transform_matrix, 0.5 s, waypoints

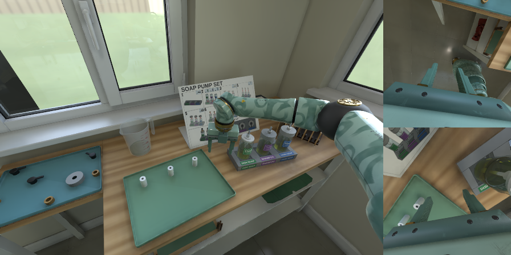R 546 -334 82, 0 0 -100, -53 -85 0, 74. L 401 403 227, 0 1 -100, -1 -100 -1, 46. Base. Head -24 37. Camera 167 -36 553, 73 -33 -60, -41 -91 0
right matrix: 0.847 -0.532 -0.002 0.546 -0.532 -0.847 -0.002 -0.334 -0.001 0.003 -1.000 0.082; gripper: 0.074
left matrix: 1.000 -0.005 0.005 0.401 -0.005 -1.000 0.005 0.403 0.005 -0.005 -1.000 0.227; gripper: 0.046
base: 0.000 0.000 0.000
head: -0.421 0.648

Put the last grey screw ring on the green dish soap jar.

right matrix: 0.846 -0.532 -0.002 0.546 -0.532 -0.846 -0.002 -0.335 -0.001 0.003 -1.000 0.082
base: 0.010 0.020 0.045
head: -0.420 0.648
